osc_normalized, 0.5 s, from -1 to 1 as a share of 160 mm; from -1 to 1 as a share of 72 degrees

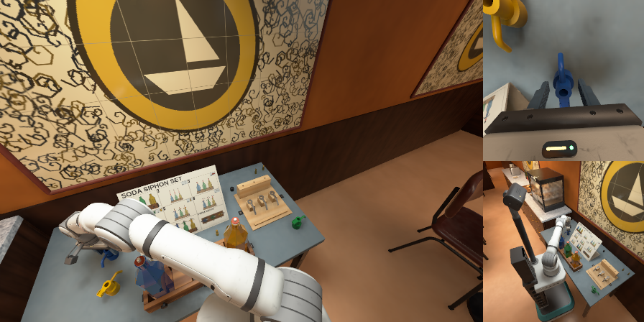R 479 581 789, 1 0 -100, 28 96 1, 54. Base. Camera 5 126 1578, 73 -21 -65, -28 -96 0

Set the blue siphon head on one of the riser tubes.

[0.000, 0.001, 0.003, 0.000, 0.000, 0.000, 0.68, 0.000, 0.000, 0.000]
